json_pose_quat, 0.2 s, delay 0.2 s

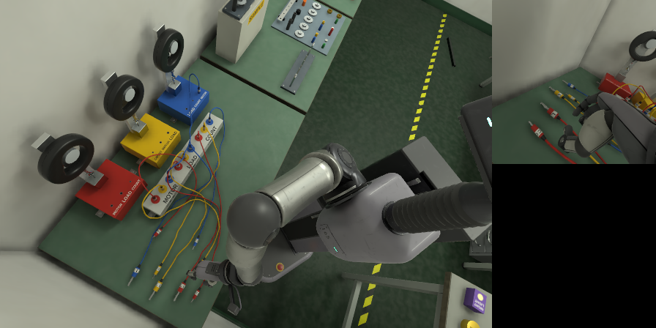R 468 -64 71, 36 20 -91, 62 -78 7, 11, tips 15 23 90, 14 57 92, 6 37 62, -9 33 56. Base. Camera 428 -128 891, -31 -24 -92, -86 48 17
{"arm": {"position": [0.468, -0.064, 0.071], "rotation": [0.036, -0.920, -0.329, -0.208], "gripper": 0.011, "thumb": [0.015, 0.023, 0.090], "index": [0.014, 0.057, 0.092], "middle": [0.006, 0.037, 0.062], "ring": [-0.009, 0.033, 0.056]}, "base": [0.000, 0.000, 0.000]}

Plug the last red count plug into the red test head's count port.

{"arm": {"position": [0.474, -0.053, 0.031], "rotation": [0.079, -0.917, -0.290, -0.262], "thumb": [0.014, 0.022, 0.091], "index": [0.014, 0.057, 0.091]}}
